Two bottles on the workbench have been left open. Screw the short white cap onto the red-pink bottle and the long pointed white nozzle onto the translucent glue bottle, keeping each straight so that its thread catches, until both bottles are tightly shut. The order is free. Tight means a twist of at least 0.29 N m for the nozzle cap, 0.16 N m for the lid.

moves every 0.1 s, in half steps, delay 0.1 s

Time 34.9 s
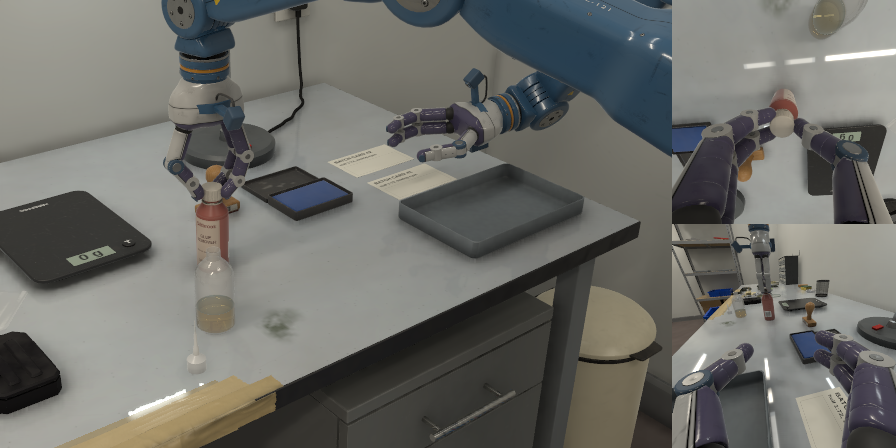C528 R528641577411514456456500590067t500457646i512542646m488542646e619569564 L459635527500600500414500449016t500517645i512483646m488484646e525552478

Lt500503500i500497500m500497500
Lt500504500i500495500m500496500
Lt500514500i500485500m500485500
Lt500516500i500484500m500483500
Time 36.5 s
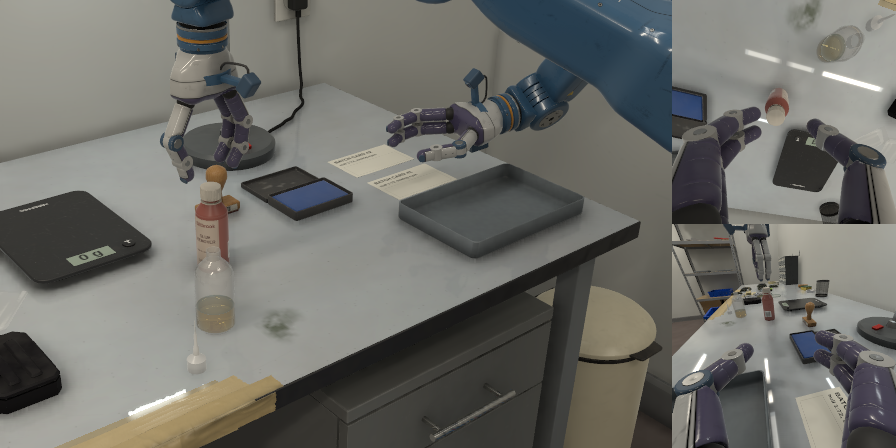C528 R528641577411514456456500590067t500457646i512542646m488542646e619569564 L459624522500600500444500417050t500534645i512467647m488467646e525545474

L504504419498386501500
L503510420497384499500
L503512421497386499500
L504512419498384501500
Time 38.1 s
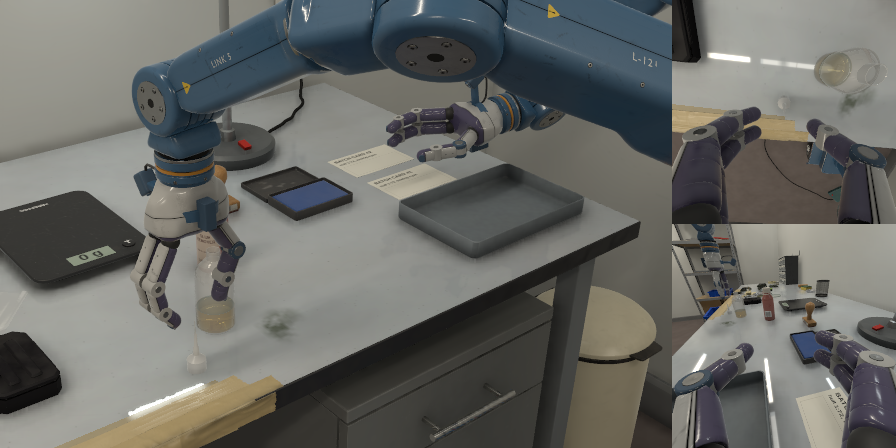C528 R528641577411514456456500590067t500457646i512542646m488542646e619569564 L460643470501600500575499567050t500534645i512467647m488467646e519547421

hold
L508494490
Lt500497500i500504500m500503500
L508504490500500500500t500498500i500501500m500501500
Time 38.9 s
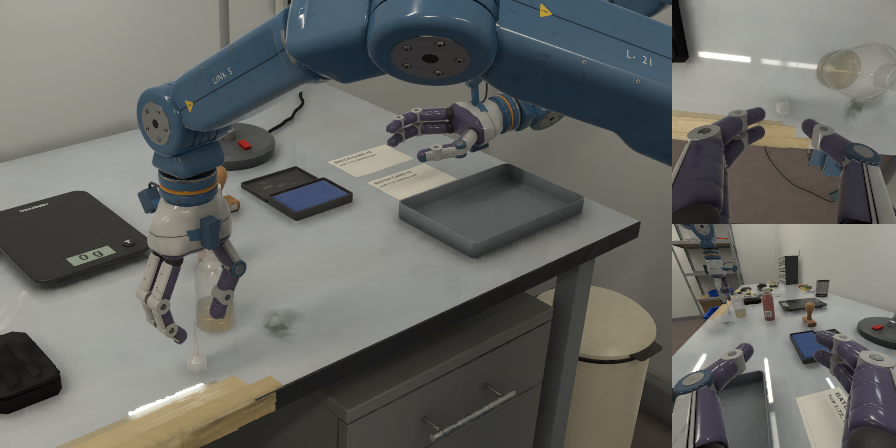C528 R528641577411514456456500590067t500457646i512542646m488542646e619569564 L460647470501600499575500566040t500528645i512472646m488471646e518548423

L507548492i500504500m500504500
L507538492t500498500m500504500
L507524490t500494499i500505499m500504500
L507512490t500499500i500501500m500501500
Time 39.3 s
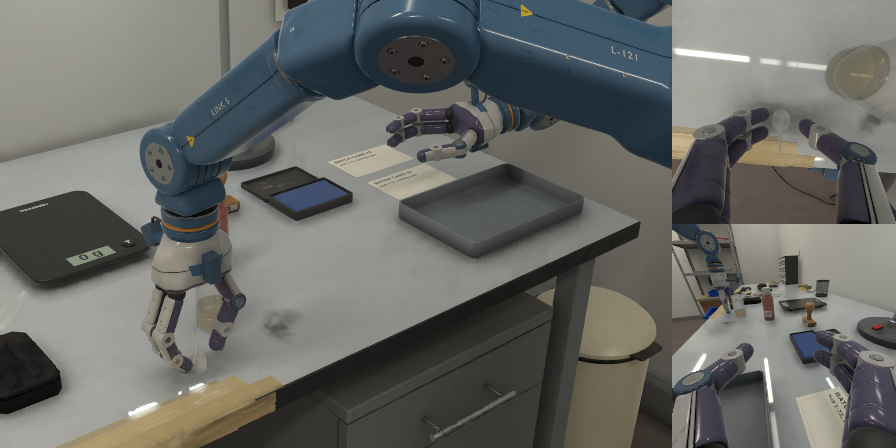C528 R528641577411514456456500590067t500457646i512542646m488542646e619569564 L460659471501600499575500566032t500525645i512476646m488476646e516551428

L507506490t500496499i500504499m500503499
Lt500502501i500499501m500500501
hold
Lm500499501
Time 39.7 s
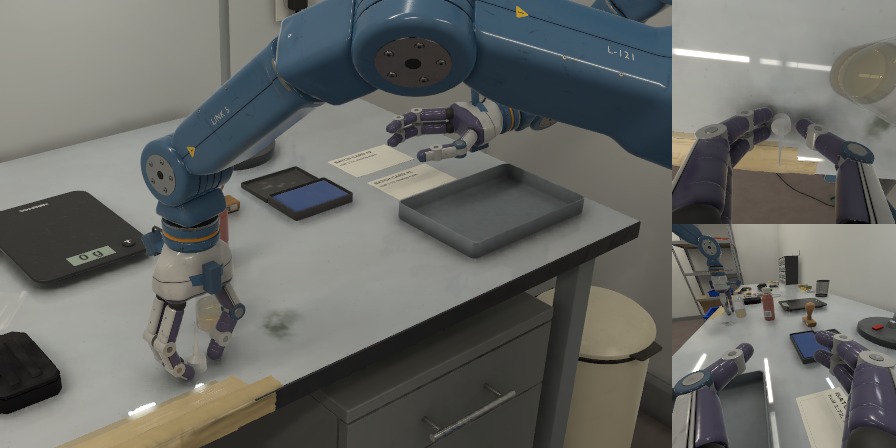C528 R528641577411514456456500590067t500457646i512542646m488542646e619569564 L460661471501600500575500566028t500523645i512478646m488477647e515552430

Li500498500
Lt500496500i500503500m500504500
L508496490t500495500i500505500m500505500
L508496488t500495500m500505500
L508496488t500495500i500505500m500505500
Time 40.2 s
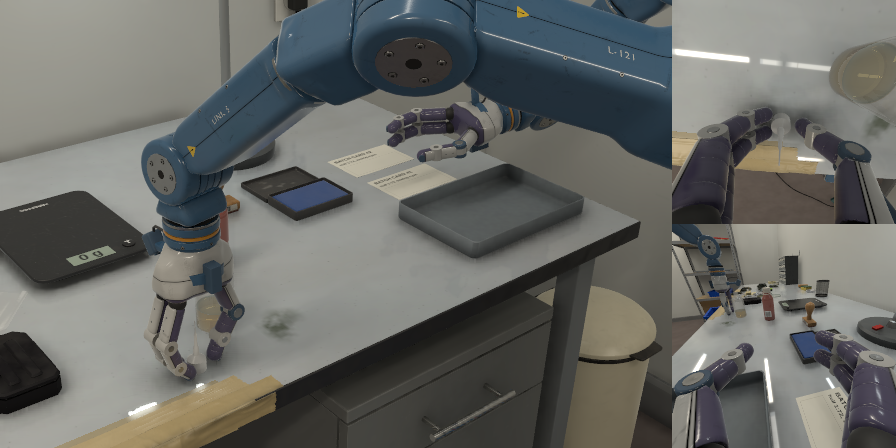C528 R528641577411514456456500590067t500457646i512542646m488542646e619569564 L460661470501600500575500566023t500520646i512481647m488480647e515552430

Lt500495500i500505500m500505500
Lt500495500i500505500m500505500
L507494490t500499500i500501500m500506500
L508478490t500496498i500503499m500503499
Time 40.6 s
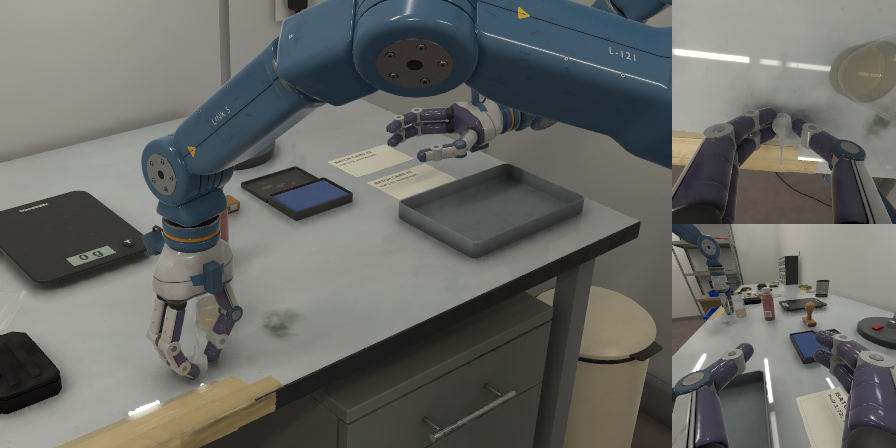C528 R528641577411514456456500590067t500457646i512542646m488542646e619569564 L460661470501600500575500566015t500517646i512484647m488484647e515552429

L508456490500498500500t500492497i500506498m500505498
L509424491502480504500t500488495i500508497m500507497
L511400495503456507500t500488495m500508496
L515392509504438509500i500509497m500509497
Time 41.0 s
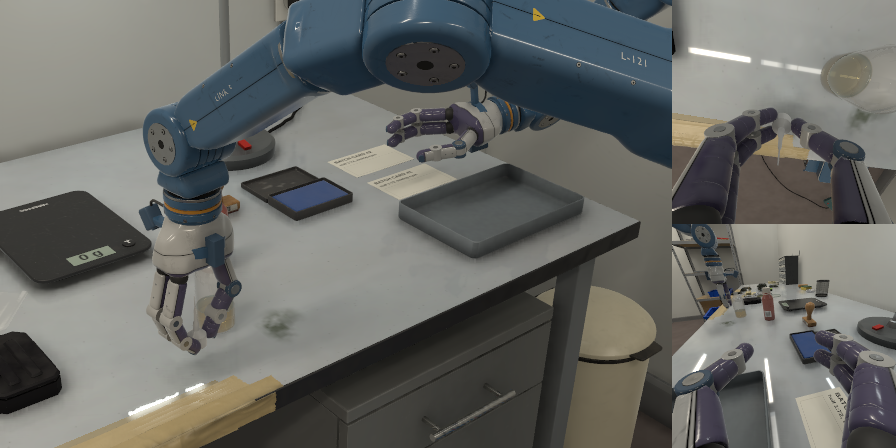C528 R528641577411514456456500590067t500457646i512542646m488542646e619569564 L461650471498600501569500573013t500515645i512485647m488485647e517550424

L521394526503428512500t500489496
L525404546500422513500m500509497
L528420560500422513500
L530450570498422514500
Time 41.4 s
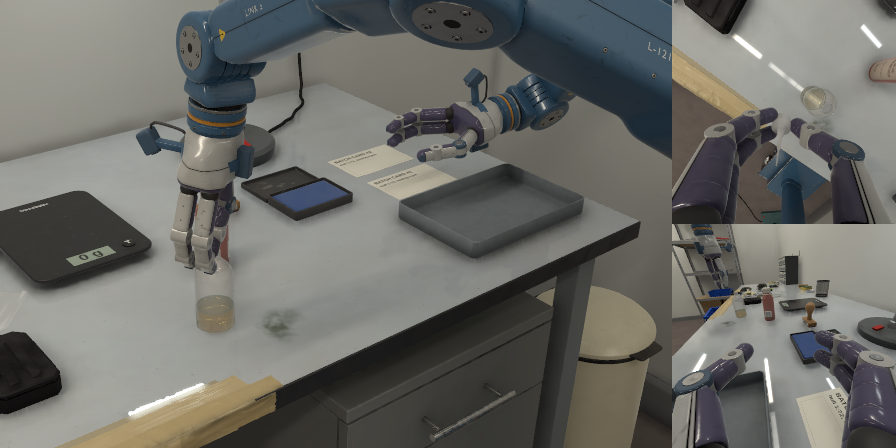C528 R528641577411514456456500590067t500457646i512542646m488542646e619569564 L463629480488599499523503597013t500515645i512485647m488485647e522540420

L529484573498424514500
L520516548498446510500
L510534517500468504500
L502528495501488502500t500491497i500508497m500508497
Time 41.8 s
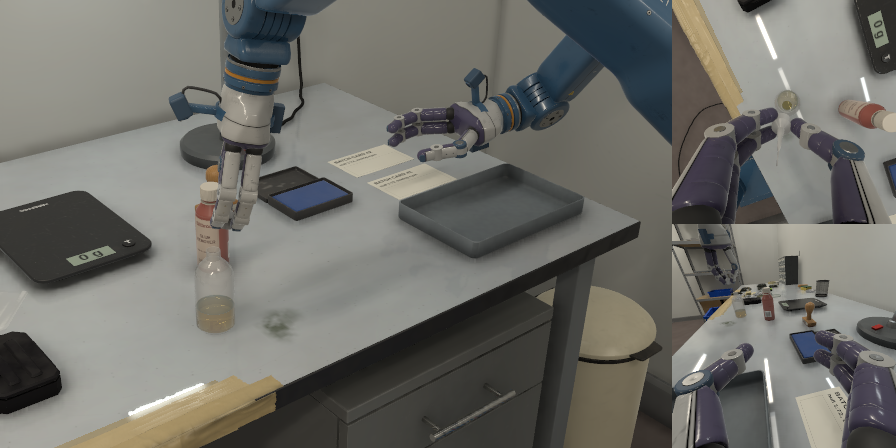C528 R528641578411514456456500590067t500457646i512542646m488542646e619569563 L467627493481598490477506597013t500515645i512485647m488485647e527528441

L502512490t500493498i500506498m500507498
hold
Lt500492497
hold
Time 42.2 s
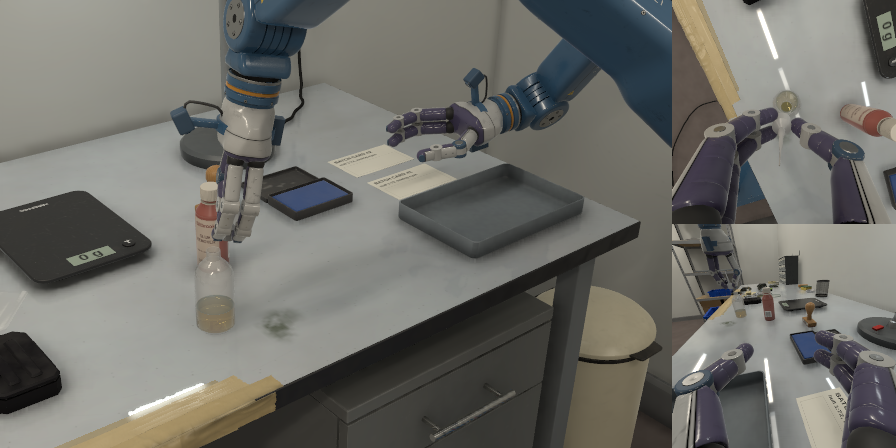C528 R528641577411514456456500590067t500457646i512542646m488542646e619569563 L467630493481598490475505597013t500515646i512485647m488485647e527530443

hold
L502498490
L502496490
L502496490500498500500
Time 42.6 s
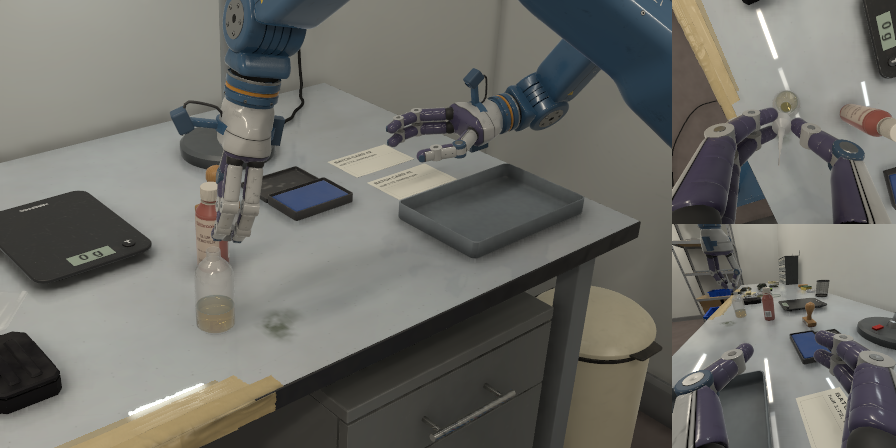C528 R528641577411514456456500590067t500457646i512542646m488542646e619569564 L467631493481598490475505597013t500515646i512485647m488485647e527530443

hold
hold
hold
L500500491503500501500
L498504492
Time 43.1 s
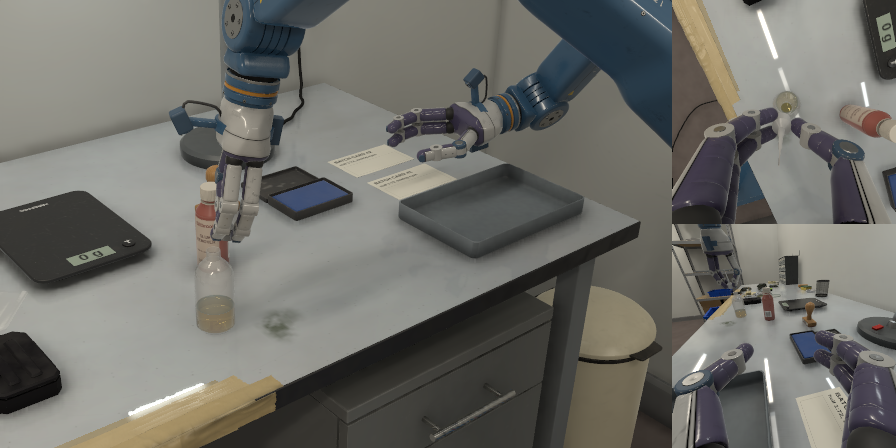C528 R528641577411514456456500590067t500457646i512542646m488542646e619569564 L467630493481598490474505596013t500515646i512485647m488485647e527530443

L498506490503500501500
L496506491
L496504491
L497504493
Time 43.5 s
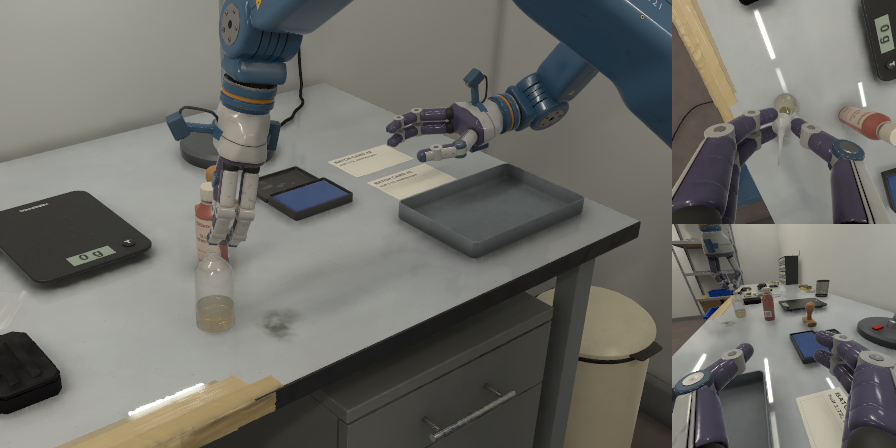C528 R528641577411514456456500590067t500457646i512542646m488542646e619569564 L466632493481598492475503597013t500515646i512485647m488485647e526531442

L498506492
L498506492
L498504492
L501504493
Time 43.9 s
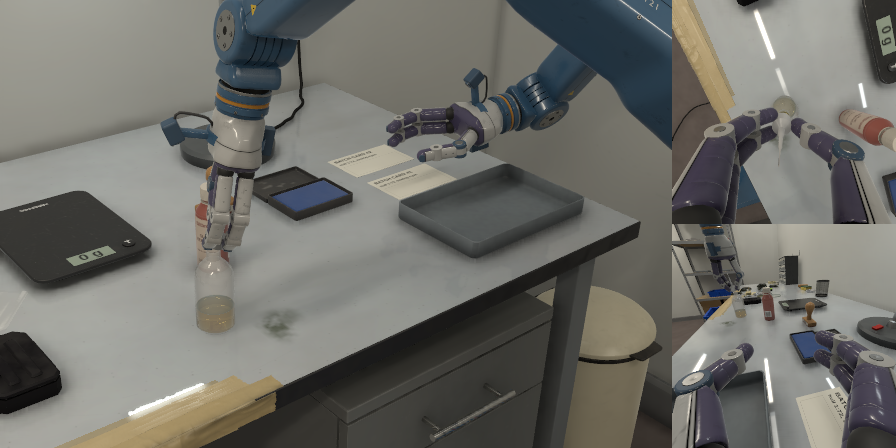C528 R528641577411514456456500590067t500457646i512542646m488542646e619569564 L464633493481598492475503597013t500515646i512485647m488485647e525532443

L503504492
L505502491
L505502491
L505504491
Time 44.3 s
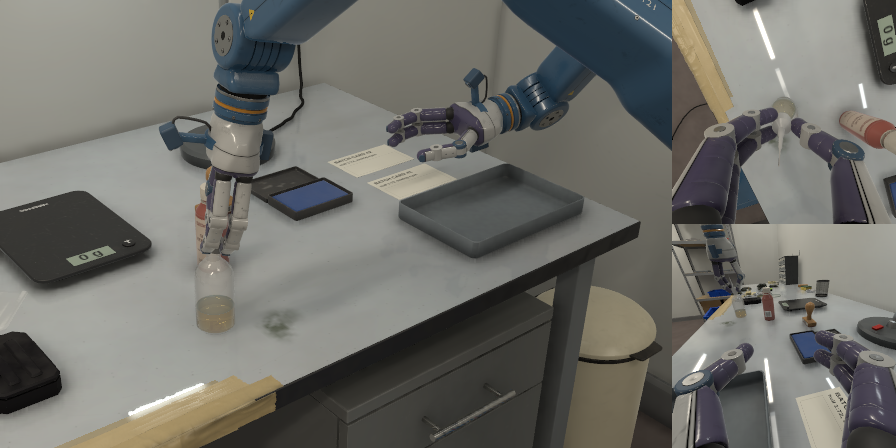C528 R528641577411514456456500590067t500457646i512542646m488542646e619569564 L464635493481598492475503597013t500515646i512485647m488485647e524532444

L503504492
L503504492
L505496491t500491497i500507498m500508497
L505496491
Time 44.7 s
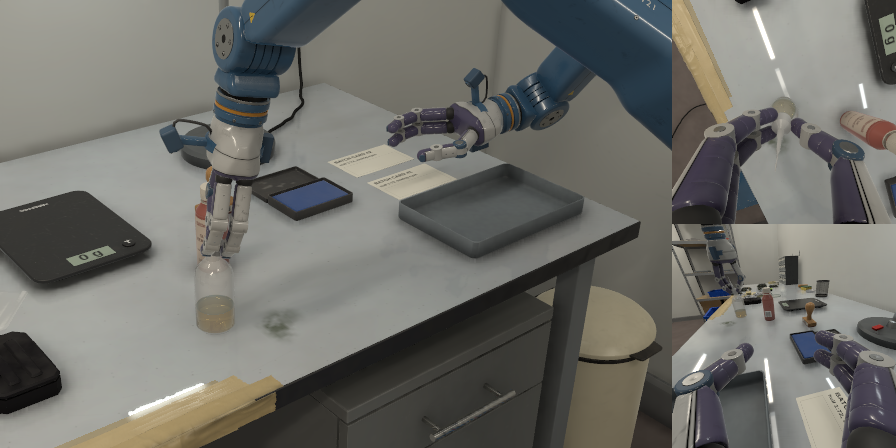C528 R528641577411514456456500590067t500457646i512542646m488542646e619569564 L464636493480598492475502597013t500515645i512485647m488485647e524533444

hold
hold
hold
hold
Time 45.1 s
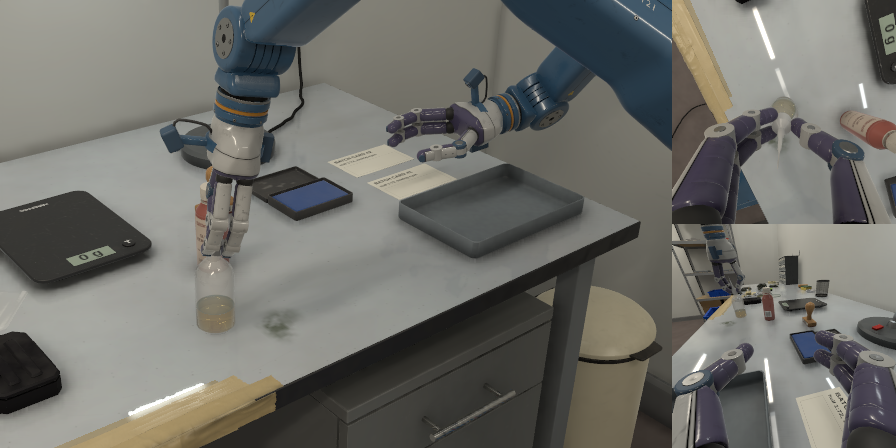C528 R528641577411514456456500590067t500457646i512542646m488542646e619569564 L464635493480598492475503597013t500515646i512485647m488485647e524533444

L502496490t500492497i500506498m500507497
L501496488
L499496489
L499496489
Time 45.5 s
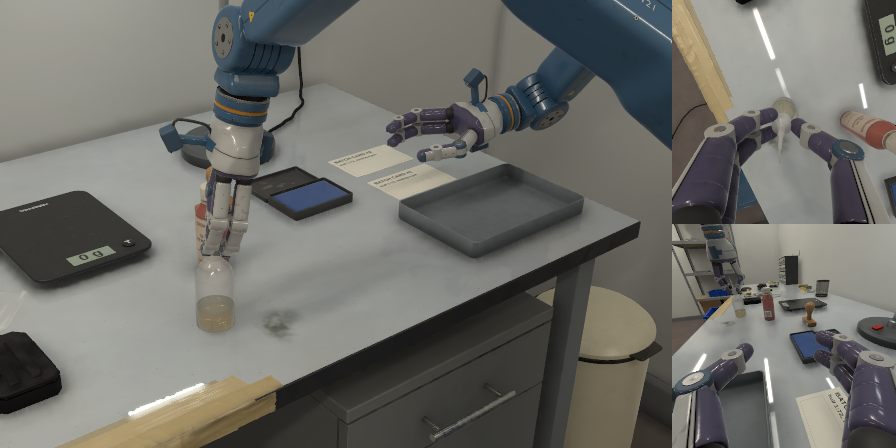C528 R528641577411514456456500590067t500457646i512542646m488542646e619569564 L464635493481598492475503597013t500515646i512485647m488485647e524533444

L499496489
L498498490
L498498490501500497500
L500500491502500495500
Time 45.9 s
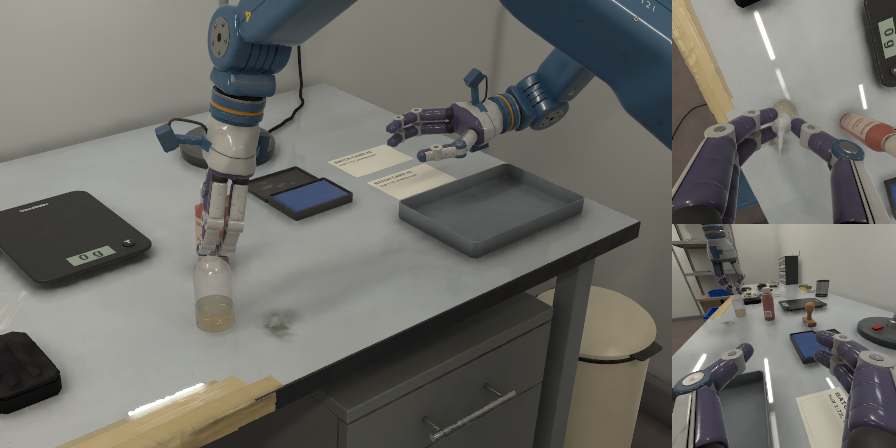C528 R528641577411514456456500590067t500457646i512542646m488542646e619569564 L463635492481598492475503597013t500515646i512485647m488485647e524533443

L500500491502498490500
L499500489502498486500
L500498491503500483500
L503500492503500483500
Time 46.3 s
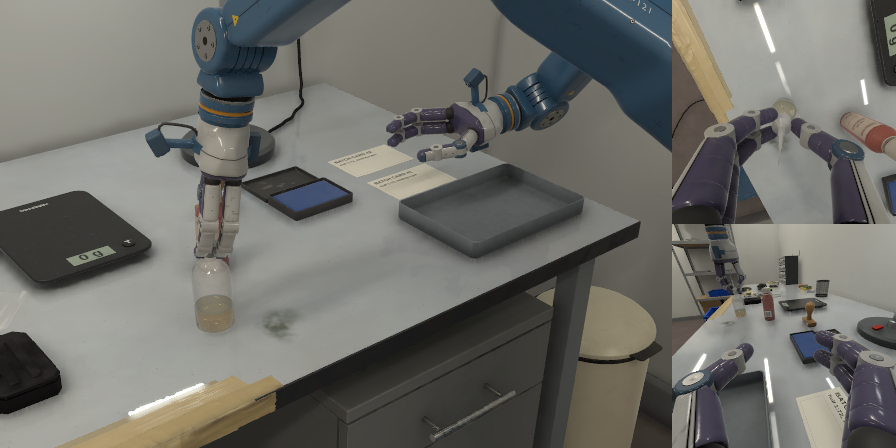C528 R528641577411514456456500590067t500457646i512542646m488542646e619569564 L462636492487599494475503597013t500515646i512485647m488485647e523535444

L505500491506500484500
L505502491509498485500
hold
hold
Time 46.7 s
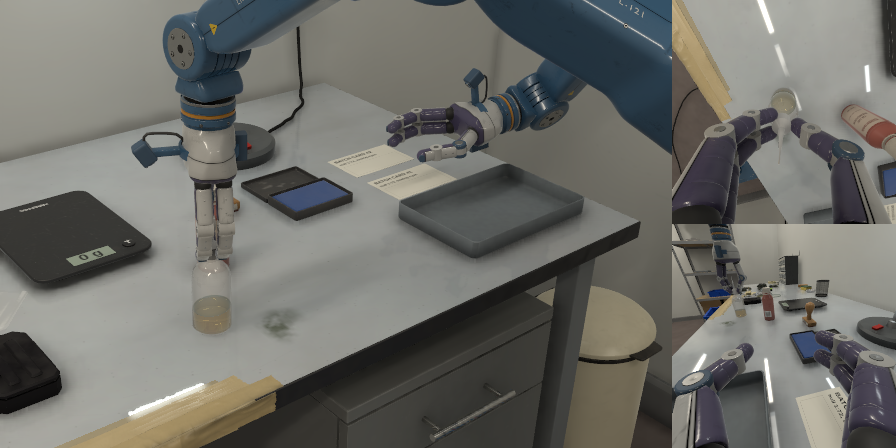C528 R528641577411514456456500590067t500457646i512542646m488542646e619569564 L462636492499600499475501597013t500515646i512485647m488485647e521538444

L505498491500500500500
hold
hold
Lt500491496i500508497m500508497
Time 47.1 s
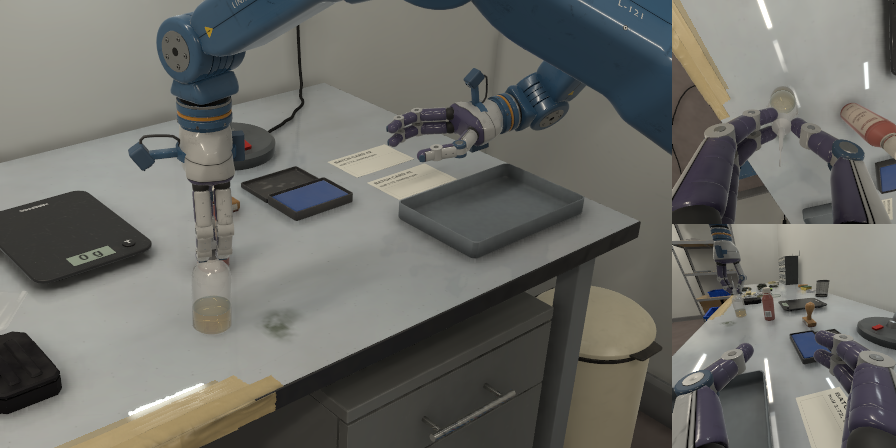C528 R528641577411514456456500590067t500457646i512542646m488542646e619569564 L462636492500600500475500597013t500515646i512485647m488485647e521538444

L503504492t500485493i500512495m500512495
L504508494t500484493i500513495m500513495
L506508493t500483492i500513495m500514494
L505508491500502500500t500481491i500515494m500516494
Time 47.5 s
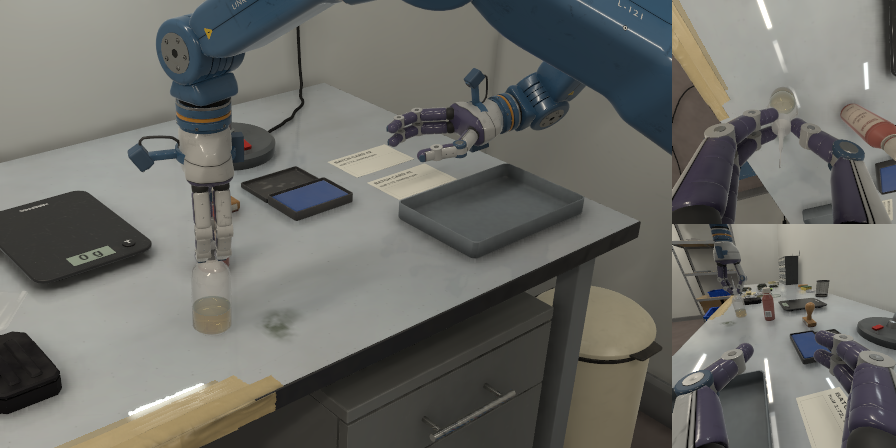C528 R528641577411514456456500590067t500457646i512542646m488542646e619569564 L462637492500600500475500597012t500514645i512486646m488486646e521539445

L505508491499522498500t500479490i500517493m500517493
L506506493499546498500t500478489m500518492
L506506493500574500500
L507508492500596500500
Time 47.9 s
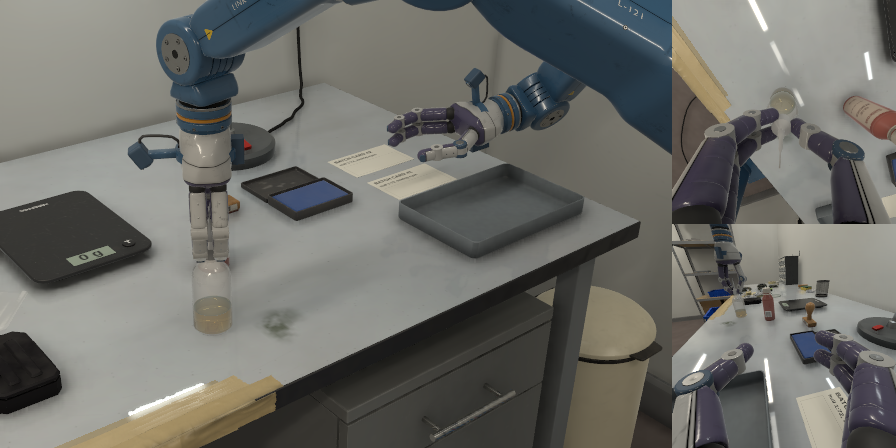C528 R528641577411514456456500590067t500457646i512542646m488542646e619569564 L462637492500600500491500600011t500514645i512486646m488486646e521539445

L507508492499608498500
L507506492499612498500
L507506492499614498500
L507508490500612500500
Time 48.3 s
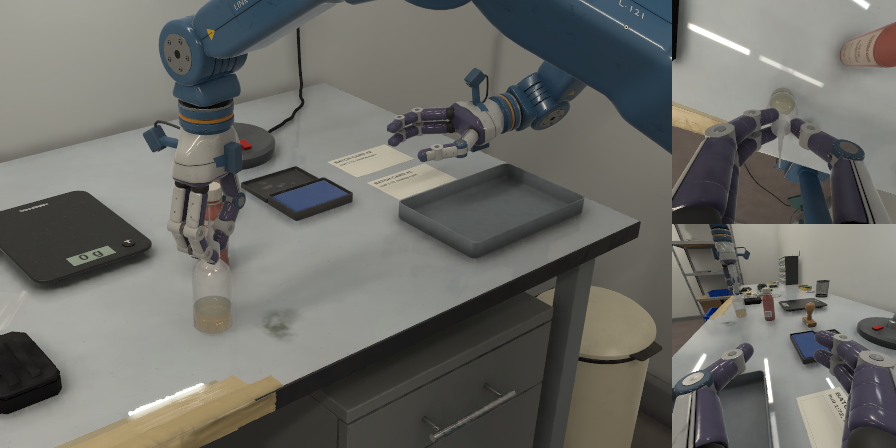C528 R528641577411514456456500590067t500457646i512542646m488542646e619569564 L463637492500600500553500585011t500514645i512486646m488486646e521539445

L507508490500614500500
L507506490499610498500
L507508490499612498500
L506508489499612498500
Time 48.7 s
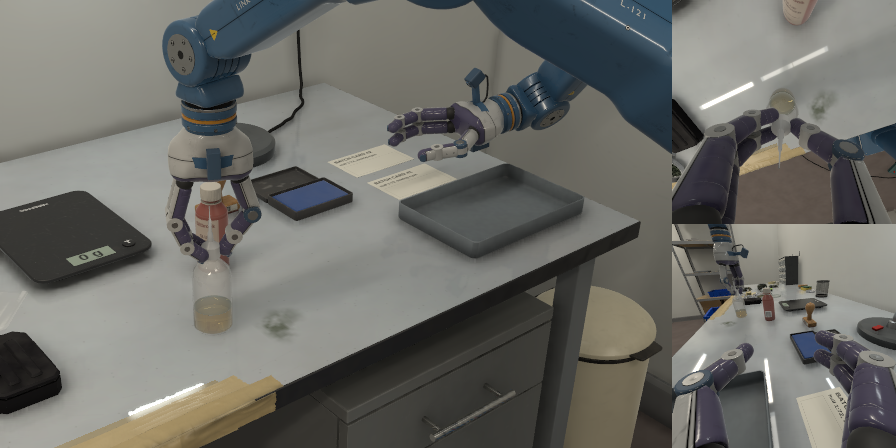C528 R528640577411514456456500590067t500457646i512542646m488542646e619569564 L463637492499600500599501510011t500514645i512486646m488486646e521538444

L506506489499612498500
L504506489499610498500
L504508489499612498500
L503508488499612498500
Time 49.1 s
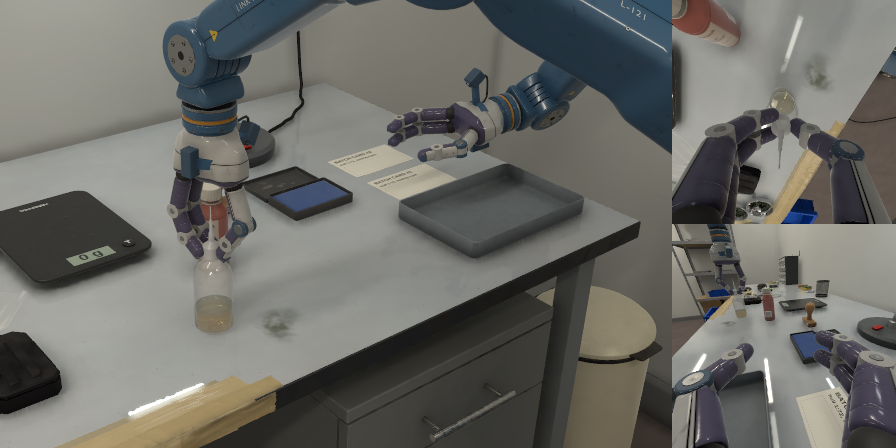C528 R528641577411514456456500590067t500457646i512542646m488542646e619569564 L463637492500600500576500435011t500514645i512487646m488486646e521538443

L503506488499612498500
L503506488499614498500
L502508490499612498500
L502508490497612499500
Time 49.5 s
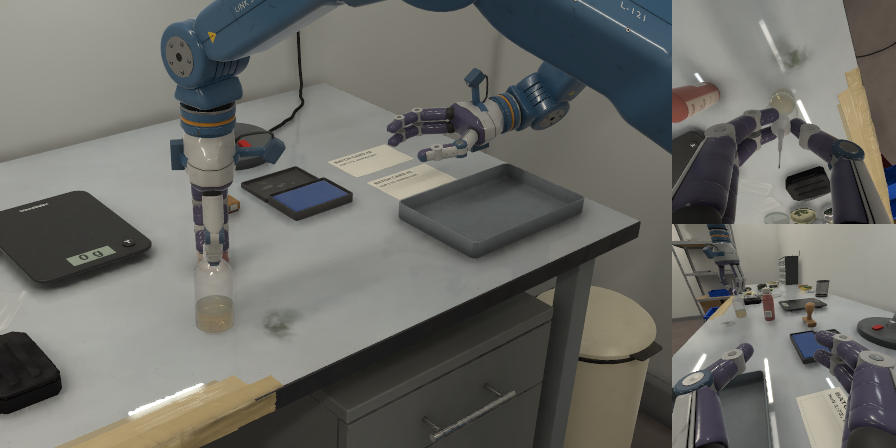C528 R528641577411514456456500590067t500457646i512542646m488542646e619569564 L463637491500600500505500400011t500514645i512487646m488486646e521539443

L502506490497612499500
L502506490499614498500
L502508490499612498500
L502508490500612500500
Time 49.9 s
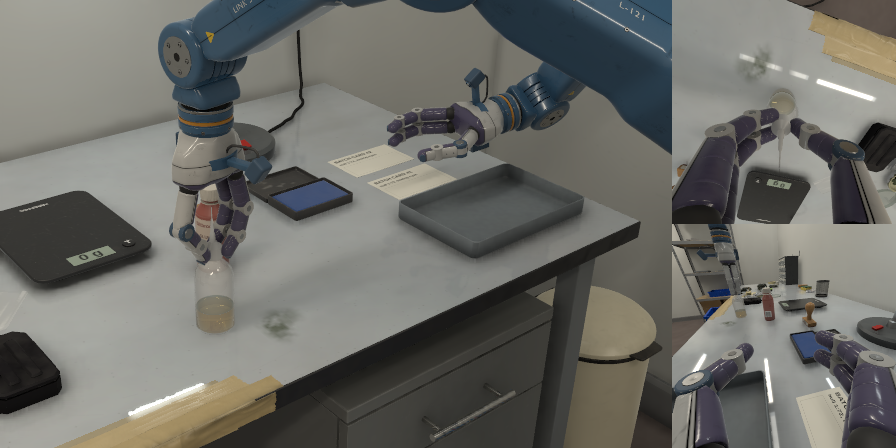C528 R528641577411514456456500590067t500457646i512542646m488542646e619569564 L463637491500600500439500421011t500514645i512487646m488486646e520539443

L502508490500612500500
L502506490498610501500
L503508492498612501500
L501508493499604498500
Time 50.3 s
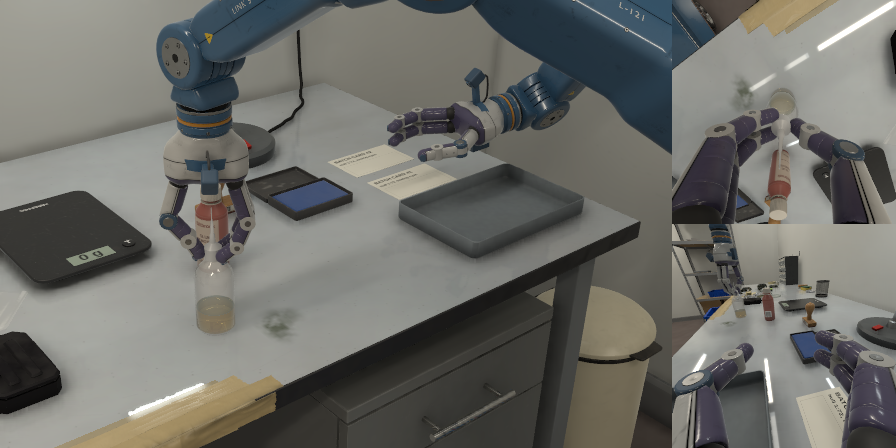C528 R528641577411514456456500590067t500457646i512542646m488542646e619569564 L462638491500600500400500500011t500514645i512487646m488486646e520539444

L502508490499568498500
L502508490500528500500
hold
hold
